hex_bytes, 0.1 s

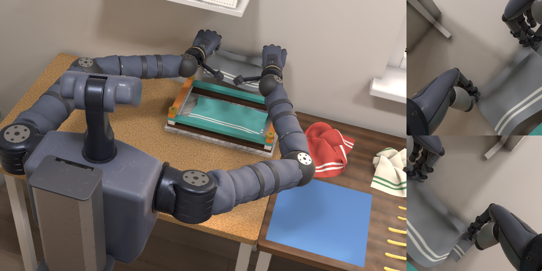R 315 1168 1611, 21 67 71, -3 -72 69, 0, tips 15 32 123, 21 45 124, 5 43 123, -13 47 122, -28 49 110. L 134 1168 1662, 21 68 71, -42 72 -56, 0, tips 14 -40 122, 21 -46 124, 3 -46 125, -13 -47 122, -28 -49 110. Base. Camera 2144, 5 69 72, 100 -8 0

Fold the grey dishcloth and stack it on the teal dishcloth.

7F67ED818800800800FFF80080080080080080080080080080080080080080080080A81C814800800800FFF800800800800800800800800800800800800800800800800800800
